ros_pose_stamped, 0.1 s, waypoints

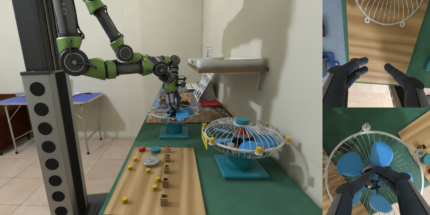R 507 -91 152, 20 -8 -98, -63 -77 -7, 2, tips 0 -12 144, 12 6 146, -12 9 147. L 557 266 143, 0 0 -100, -18 -98 1, 36, tips 0 27 146, 12 -26 146, -12 -26 147. Base. Camera 335 -1019 407, 10 96 -25, 99 -11 -3
right_pose: {position: {x: 0.5071, y: -0.0905, z: 0.1525}, orientation: {x: 0.935, y: -0.337, z: 0.110, w: 0.002}}
right_gripper: {position: 0.0022}
right_thumb: {thumb_x: 0.0000, thumb_y: -0.0118, thumb_z: 0.1437}
right_index: {index_x: 0.0115, index_y: 0.0057, index_z: 0.1460}
right_middle: {middle_x: -0.0115, middle_y: 0.0093, middle_z: 0.1466}
left_pose: {position: {x: 0.5573, y: 0.2661, z: 0.1427}, orientation: {x: 0.996, y: -0.088, z: -0.002, w: 0.002}}
left_gripper: {position: 0.0356}
left_thumb: {thumb_x: 0.0000, thumb_y: 0.0269, thumb_z: 0.1458}
left_index: {index_x: 0.0115, index_y: -0.0261, index_z: 0.1463}
left_middle: {middle_x: -0.0115, middle_y: -0.0255, middle_z: 0.1467}
base: {forward: 0.0000, left: 0.0000, turn_left: 0.000}

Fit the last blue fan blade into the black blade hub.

right_pose: {position: {x: 0.5048, y: -0.0923, z: 0.1525}, orientation: {x: 0.926, y: -0.358, z: 0.120, w: 0.019}}
right_gripper: {position: 0.0000}
right_thumb: {thumb_x: 0.0000, thumb_y: -0.0040, thumb_z: 0.1408}
right_index: {index_x: 0.0115, index_y: 0.0013, index_z: 0.1435}
right_middle: {middle_x: -0.0115, middle_y: 0.0006, middle_z: 0.1432}
left_pose: {position: {x: 0.5572, y: 0.2654, z: 0.1431}, orientation: {x: 0.996, y: -0.088, z: -0.002, w: 0.002}}
left_gripper: {position: 0.0363}
left_thumb: {thumb_x: 0.0000, thumb_y: 0.0272, thumb_z: 0.1451}
left_index: {index_x: 0.0115, index_y: -0.0254, index_z: 0.1464}
left_middle: {middle_x: -0.0115, middle_y: -0.0250, middle_z: 0.1465}
base: {forward: -0.0001, left: 0.0002, turn_left: 0.000}
